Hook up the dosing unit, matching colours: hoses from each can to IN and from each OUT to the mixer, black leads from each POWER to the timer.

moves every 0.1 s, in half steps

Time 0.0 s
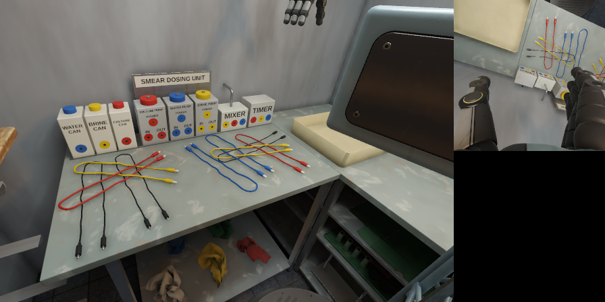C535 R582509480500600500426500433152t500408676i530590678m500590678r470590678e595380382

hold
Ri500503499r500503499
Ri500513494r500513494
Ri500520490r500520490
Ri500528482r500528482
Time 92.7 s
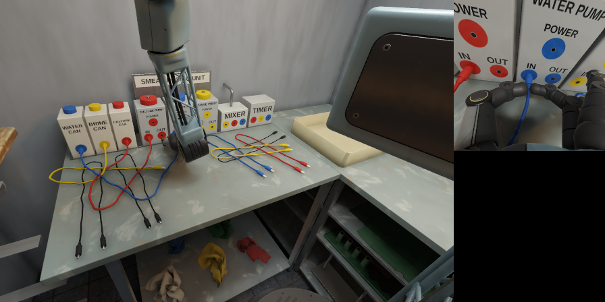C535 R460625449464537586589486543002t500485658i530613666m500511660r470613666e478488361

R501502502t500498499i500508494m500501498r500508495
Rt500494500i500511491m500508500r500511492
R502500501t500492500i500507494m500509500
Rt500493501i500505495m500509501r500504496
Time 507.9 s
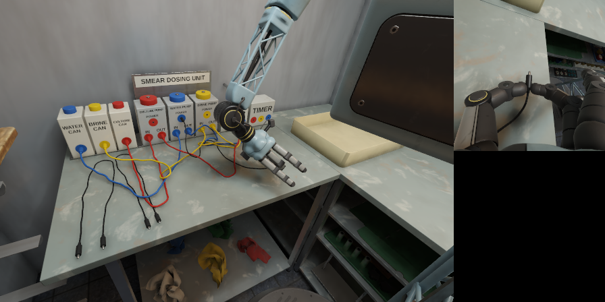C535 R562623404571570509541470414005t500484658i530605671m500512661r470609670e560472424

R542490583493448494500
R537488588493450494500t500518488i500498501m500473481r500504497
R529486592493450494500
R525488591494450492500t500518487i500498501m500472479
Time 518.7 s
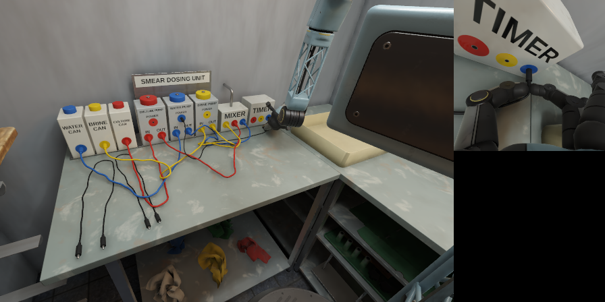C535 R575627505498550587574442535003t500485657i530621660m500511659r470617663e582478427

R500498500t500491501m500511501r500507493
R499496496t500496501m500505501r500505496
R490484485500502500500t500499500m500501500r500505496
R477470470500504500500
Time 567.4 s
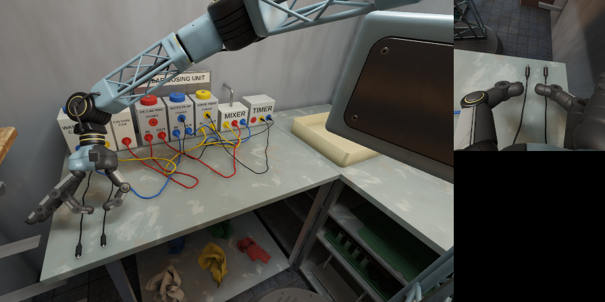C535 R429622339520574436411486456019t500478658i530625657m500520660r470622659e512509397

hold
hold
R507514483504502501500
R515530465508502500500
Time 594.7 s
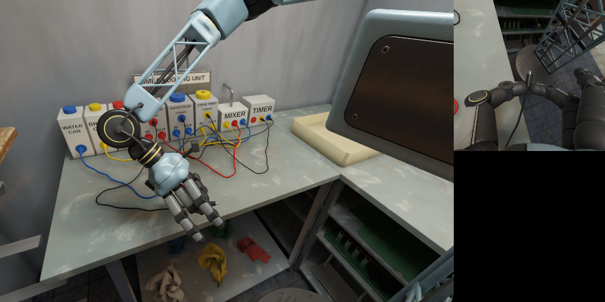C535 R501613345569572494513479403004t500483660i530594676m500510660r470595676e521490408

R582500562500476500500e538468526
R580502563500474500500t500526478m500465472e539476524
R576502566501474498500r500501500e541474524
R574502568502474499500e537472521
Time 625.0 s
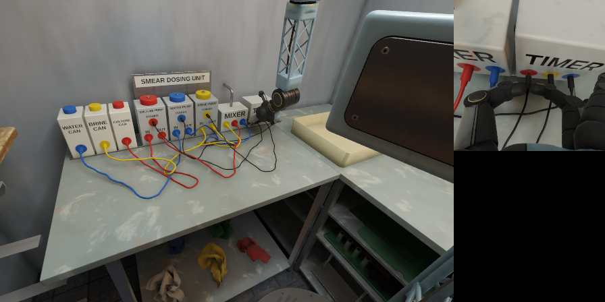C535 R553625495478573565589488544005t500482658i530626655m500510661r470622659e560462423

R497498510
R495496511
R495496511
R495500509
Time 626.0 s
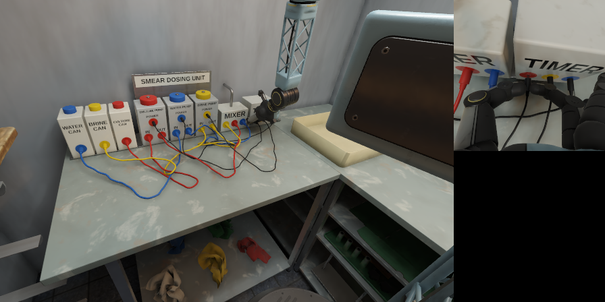C535 R552624496478573565589488544005t500482659i530626655m500510661r470622659e560462423

R499500502
hold
R500500500
hold
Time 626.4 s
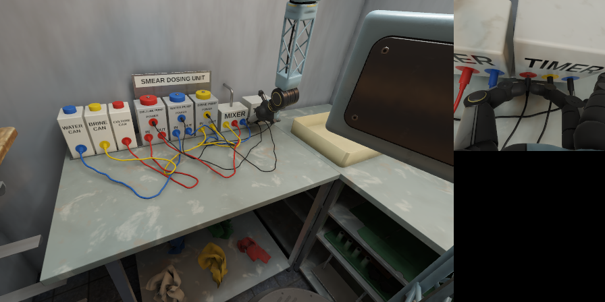C535 R553624496478573565589488544005t500482659i530626655m500510661r470622659e560462423

hold
Rt500503499i500498502m500498499r500502498
Ri500496504m500497498r500500499
Ri500495504r500499501
R501500498i500495504
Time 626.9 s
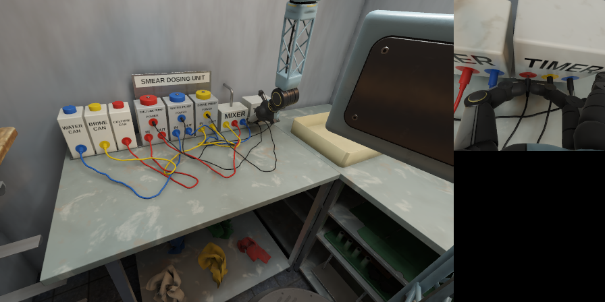C535 R553624496478573565589488543005t500482659i530623658m500510661r470619662e560462423

R501500496r500501499
R501500496i500494505
R501500496r500499500
R501500496i500495504m500499500r500498501
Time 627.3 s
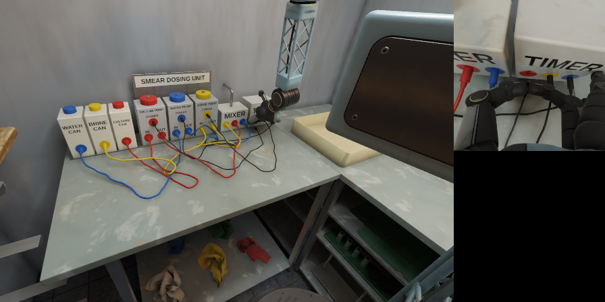C535 R553624495478573565589488543000t500485658i530619662m500508659r470620661e560461423

Rr500496503
Rt500501499
Rm500499500
hold
R501498498t500501500
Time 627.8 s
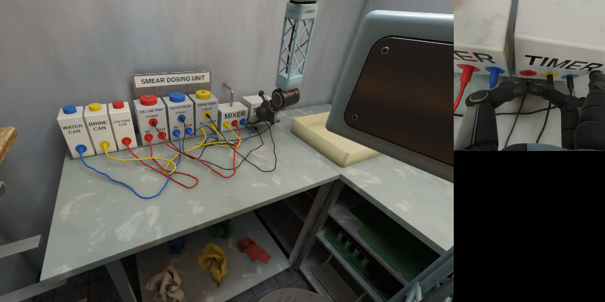C535 R553624495478573565589488543000t500485657i530616664m500507659r470616664e560461423

R503490490496502499500t500499500i500501499m500503500r500502498
R508482479494502498500t500495501i500506496m500509501r500506495
R511476468490504497500t500493501i500508493m500512501r500509493
R515476456485506496500t500493500i500507494
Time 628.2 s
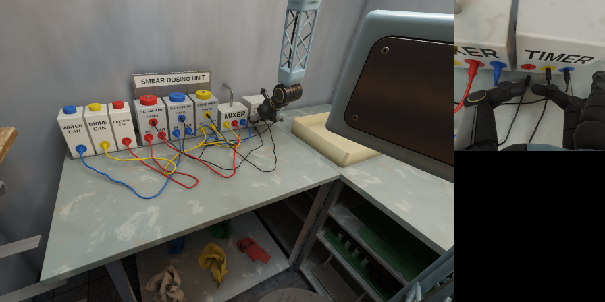C535 R555621491480576562590489542009t500482658i530620661m500514660r470621660e560456422

R514484446479508494500m500506500
R513494435473510492500t500498500e493452488
R510502432467510492500e499458489
R508508431462510493500e506468493
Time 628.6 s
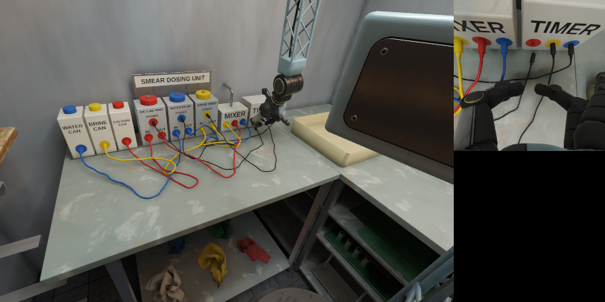C535 R557620475489588545593493537019t500478658i530624657m500520660r470625657e559446420

R505522439462510493500e516486501
R503534449463510491500e525506507
R498546464469508493500e528526512
R499552477476506497500e521542514
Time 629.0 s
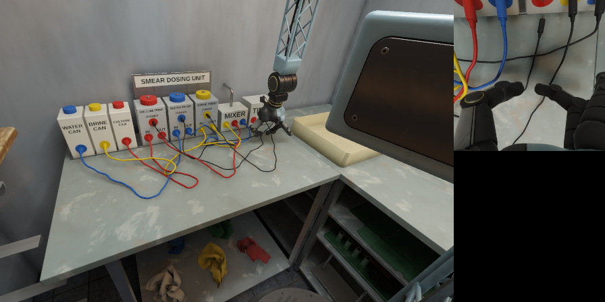C535 R558628465495597524595497532019t500478658i530624657m500520660r470625657e563447421

R500550487486504498500e513542512
R499540498494500498500e502540509
R499530498
R501520498
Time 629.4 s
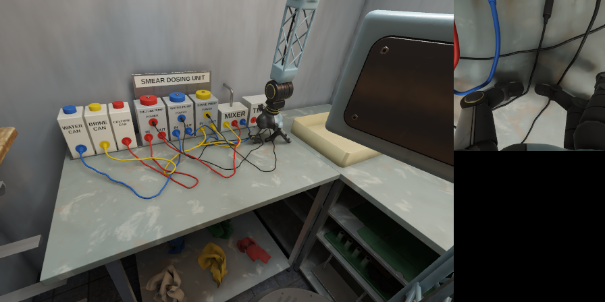C535 R558636464496598519595497531019t500478658i530624657m500520660r470625657e563455423

R500510500
hold
hold
Rt500503501m500497500
Rt500505501m500495501
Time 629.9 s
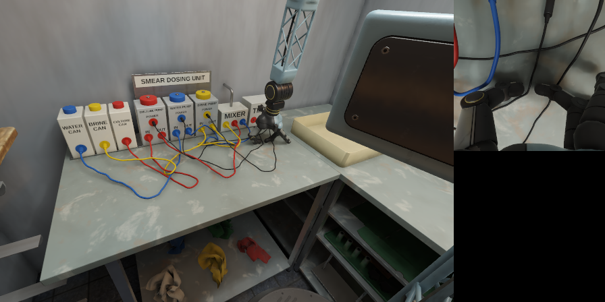C535 R558637464496598519595497531016t500479657i530624657m500519660r470625657e563456423

hold
Rm500496501
Rt500503501m500495501
Rm500495500
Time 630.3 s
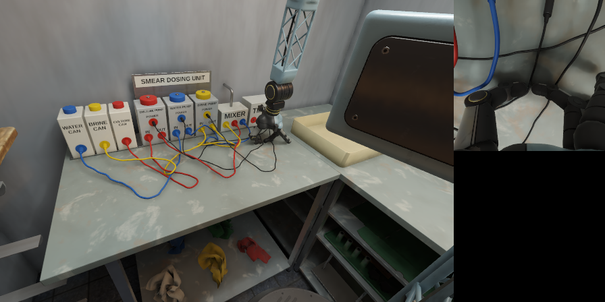C535 R558636464496598519595497531006t500484657i530624657m500513660r470625657e564456423

Rt500503500m500495500
Rt500503500m500495500
Rt500503501m500495501
R502504501t500503501m500496501
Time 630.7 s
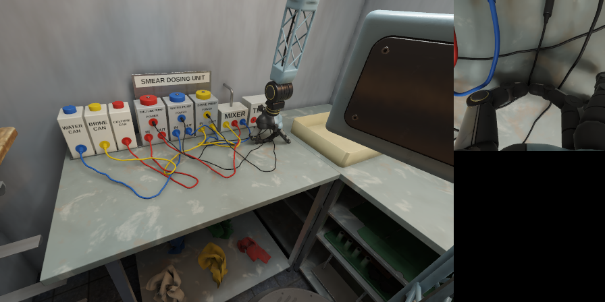C535 R558637464496598519595497531000t500486657i530624657m500508660r470625657e563456423

Rt500503501m500495501
Rt500499501m500499500
Rt500502499i500498502m500495498r500499501
Rt500505497i500494505m500492495r500495504
Rt500506497i500493506m500490494r500491508
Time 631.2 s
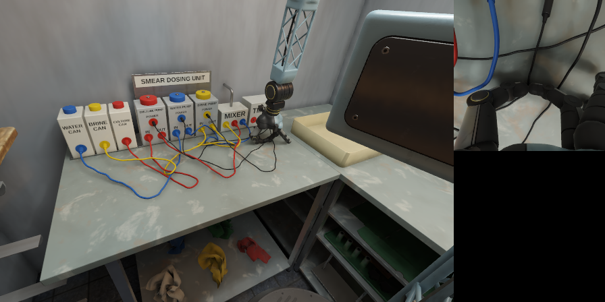C535 R558636464496598519595497531000t500487657i530623658m500507660r470624657e564456423

Ri500492506
R500500500i500492506
R499490498i500492506r500492507
R500478494501502502500i500492505r500491507
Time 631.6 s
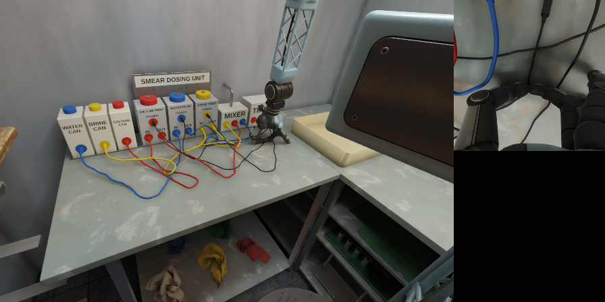C535 R558636464497598519595497531000t500487657i530613666m500507660r470619662e563455423

R501464488504504501500i500492505r500490507
R504458478506508500500t500505498i500492505m500491495r500493505
R503458470507510498500t500504498i500492505m500492496
R504464457509512498500i500492504m500493496
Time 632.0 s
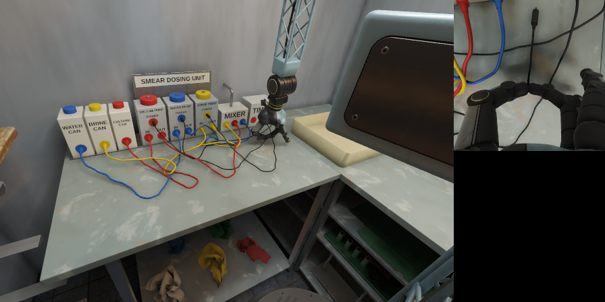C535 R559627459498597523596496526000t500487658i530603672m500507661r470606672e557446420

R502472451509514496500i500493503m500492495
R499482446509518496500i500495502m500493496
R496490443510518495500i500496502m500492495
R497496441510518495500t500505497m500491494
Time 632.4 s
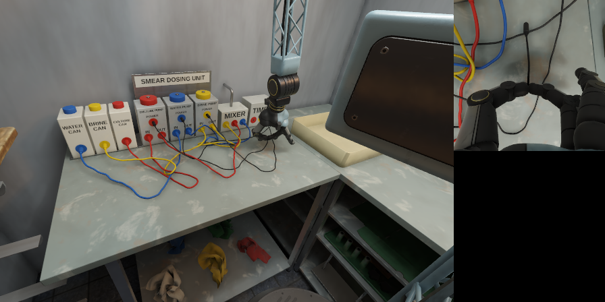C535 R559623448503595530599492514000t500487658i530596675m500507661r470606671e542442414

R497500441510518495500t500506497m500490494
R498506441508518494500
R500514444508516494500e412532460
R497520445508516494500m500489494e418540461
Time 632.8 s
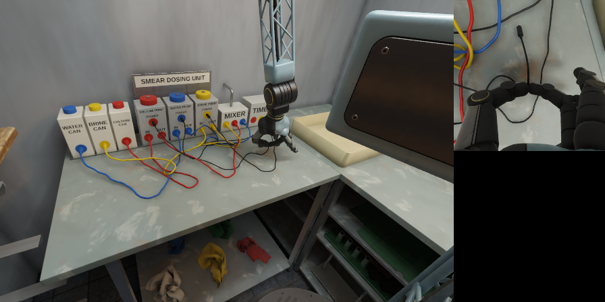C535 R558624436511593536599488500000t500487658i530594677m500507661r470606671e525446406

R497524445508514494500
R501524448508512494500
R503524453506510493500m500491494
R502522459506508495500m500490494
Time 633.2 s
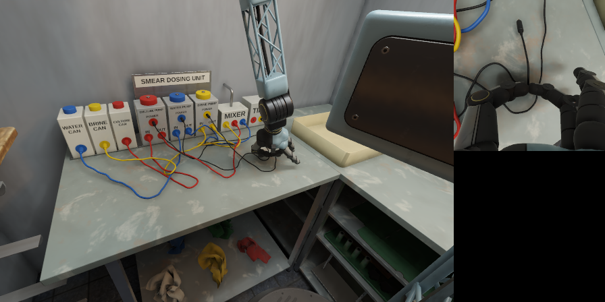C535 R559629425518590539598484490000t500487658i530594677m500507661r470606671e512455400

R500520465503508497500
R502518471502506499500t500504498m500493496
R501516475502504499500i500503499m500494496r500503498
R501512482t500503499i500505498m500494497r500504497
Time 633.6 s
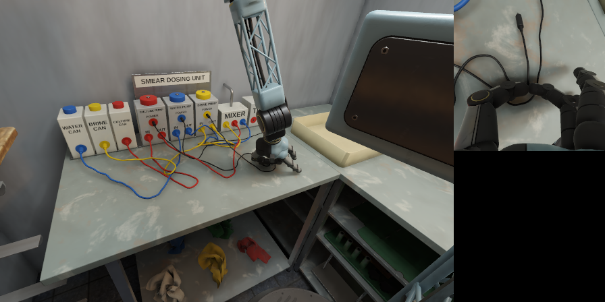C535 R559633418521589541597483485000t500487658i530595676m500507661r470607671e507461397

R501506490501500498500t500503498i500506497r500504497
Rr500504497
Ri500503498
Ri500502499
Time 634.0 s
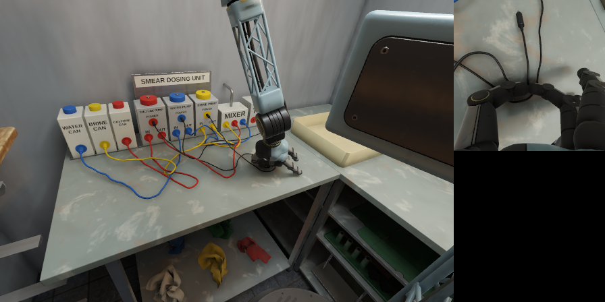C535 R559633417522588541597483485000t500487658i530600674m500507661r470607671e506463396

R500500500
hold
Rt500502499i500503498m500496497r500505496
Rt500498499i500511493m500503498
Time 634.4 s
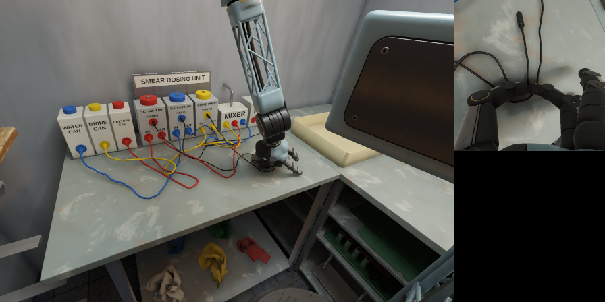C535 R559633417522588541597483485000t500487658i530602673m500507661r470607671e506463396

Rt500493500i500516489m500510499r500512491
Rt500492500i500516489m500512499
Rt500493500i500512491
Ri500508493
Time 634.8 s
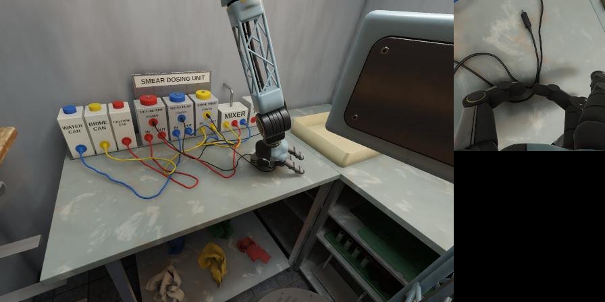C535 R559633417522588541597483485014t500480658i530620661m500517660r470616665e506463396

Ri500505496r500505496
Rr500505496
Rr500505496
Rr500505495
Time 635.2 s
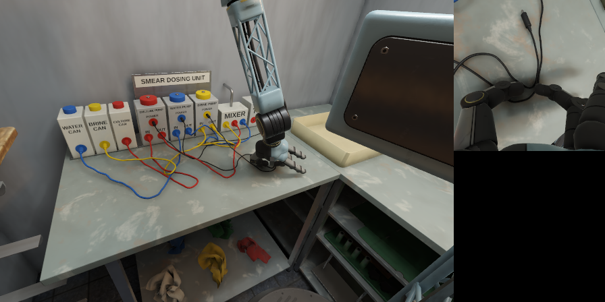C535 R559633417522588541597483485018t500478657i530625657m500519660r470621660e506463396

R500498500r500504496
R500494500r500504496
R500486500
R499478502
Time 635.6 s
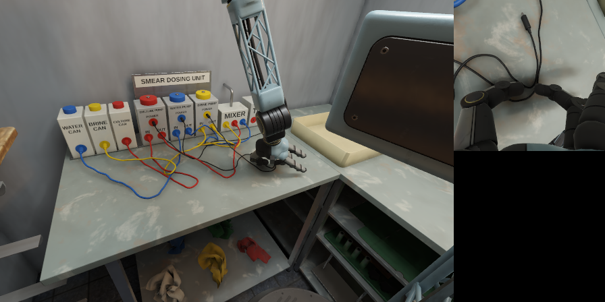C535 R559631417522588541597483485018t500478658i530625657m500519660r470621661e506461396

R500472506504498501500e493480490
R497470516508496500500e493482490
R494474527515494500500e492492491
R493480540518490501500e488506490
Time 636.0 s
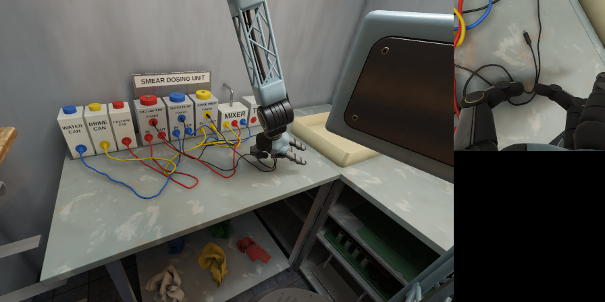C535 R558625422520585549598484488018t500478658i530625657m500519660r470621660e505457394

R492486548522488502500
R491488552525486501500
R492490550525488501500
R493492540520490502500
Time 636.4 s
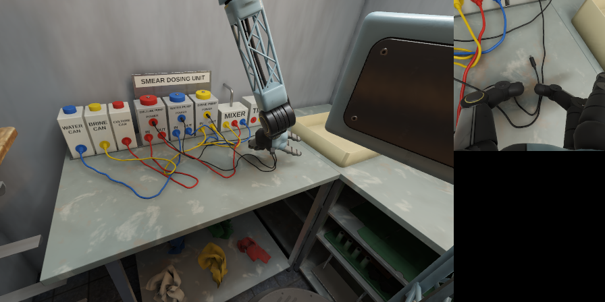C535 R556622433514576564599487495018t500478658i530625657m500519660r470621660e502462393

R496496528514492502500
R497498516508496500500
R500498506
R500498500502500501500
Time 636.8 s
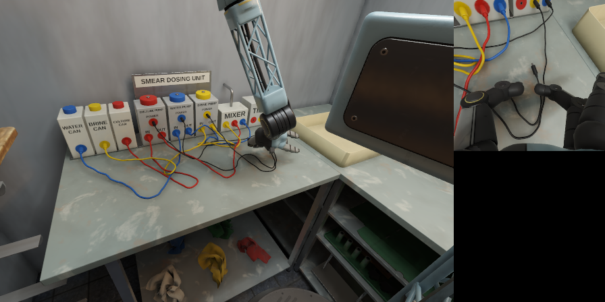C535 R555622436512573568599487497018t500478658i530625657m500519660r470621660e501465392

hold
hold
hold
R510510515500486500500e513518514
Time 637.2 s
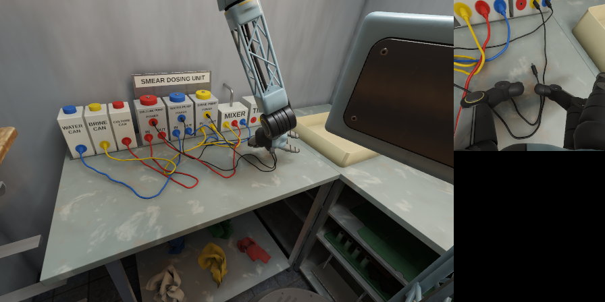C535 R555622436511572568599488498018t500478658i530625657m500519660r470621660e502465393

R520520533500472500500e529540529
R529528544500462500500
R528530546500460500500
R523532534499466502500
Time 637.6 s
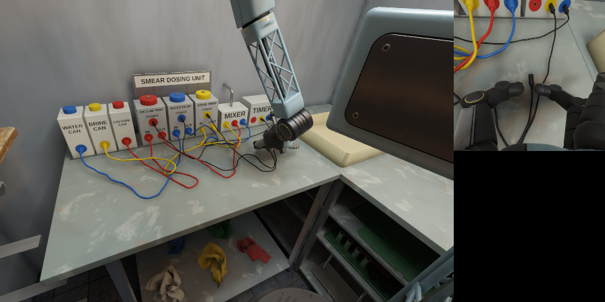C535 R561628445493573568596487524018t500478658i530625657m500519660r470621660e510474400

R517530526499476502500r500505496
R512528516500486500500e518540511
R504526507e506534502
R501522502r500501499e504524501
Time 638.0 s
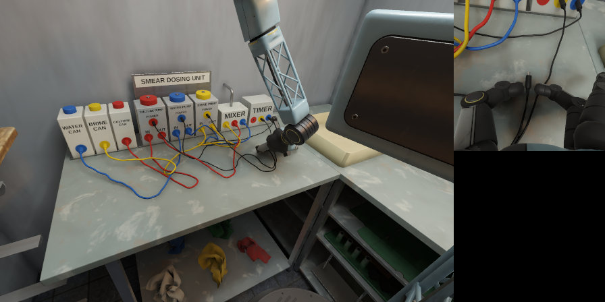C535 R562634448486573567593487533018t500478658i530625657m500519660r470625657e514483404

R501514502e504516501
R502510501
R502508501500500500500
Rt500499502
